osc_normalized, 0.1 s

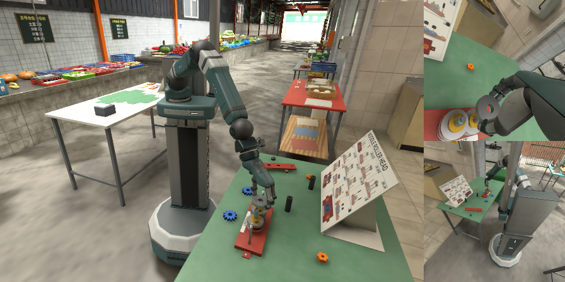R 620 428 149, 0 0 -100, 81 59 0, 49, tips 15 14 124, 24 79 126, 6 79 126. Base. Camera 1241 354 652, -89 -13 -44, -15 99 1

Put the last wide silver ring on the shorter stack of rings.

[0.000, -0.006, -0.032, 0.000, 0.000, 0.000, 0.28, 0.000, 0.000, 0.000, 0.000, 0.000, 0.000, 0.000, 0.000, 0.000, 0.000, 0.000, 0.000]
